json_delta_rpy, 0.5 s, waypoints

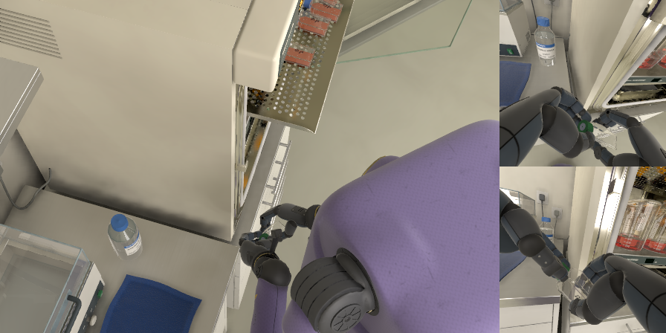R 329 161 996, 0 56 -83, 95 27 18, 19, tips 17 22 105, 26 56 107, 7 56 107. L 310 197 1035, 34 -67 -66, -61 -69 39, 14, tips 17 -24 105, 26 -53 106, 7 -53 106. Camera -178 545 2505, 41 -25 -88, -47 -88 3

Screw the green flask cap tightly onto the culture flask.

{"right": {"position": {"x": 0.4, "y": 0.1, "z": -0.2}, "grip": 0.06, "thumb": {"thumb_x": 2.0, "thumb_y": 24.2, "thumb_z": -8.1}, "index": {"index_x": 0.0, "index_y": -16.1, "index_z": -6.7}, "middle": {"middle_x": 0.0, "middle_y": -9.6, "middle_z": -3.2}}, "left": {"position": {"x": 0.9, "y": -1.0, "z": 1.7}, "rotation": {"roll": 27.5, "pitch": -25.7, "yaw": -40.6}, "grip": 0.01, "thumb": {"thumb_x": 2.7, "thumb_y": -21.2, "thumb_z": -7.0}, "index": {"index_x": 0.0, "index_y": 17.0, "index_z": -8.0}, "middle": {"middle_x": 0.0, "middle_y": 10.0, "middle_z": -4.0}}}
